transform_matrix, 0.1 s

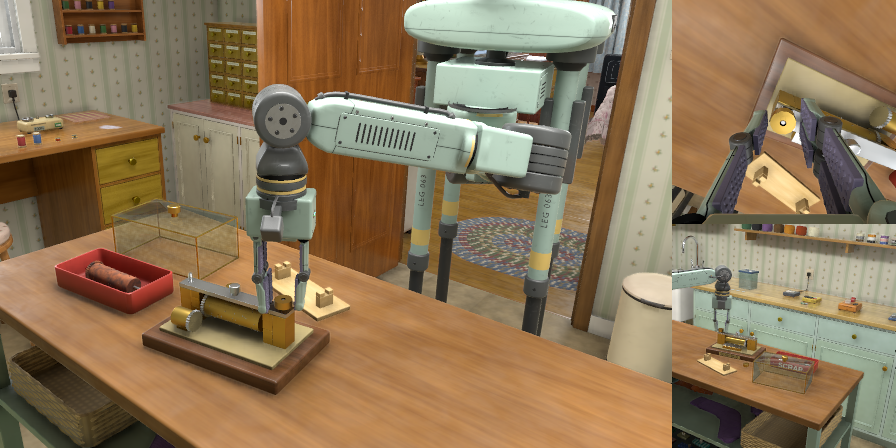R 779 -121 946, 0 0 -100, 37 -93 0, 33. Base. Camera 1394 254 1331, -84 -41 -36, -44 90 2
matrix: 0.928 0.372 -0.001 0.779 0.372 -0.928 0.000 -0.121 -0.001 0.000 -1.000 0.946; gripper: 0.033
base: 0.000 0.000 0.000

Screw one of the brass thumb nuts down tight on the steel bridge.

matrix: 0.646 0.763 -0.001 0.779 0.763 -0.646 0.000 -0.121 0.000 -0.001 -1.000 0.946
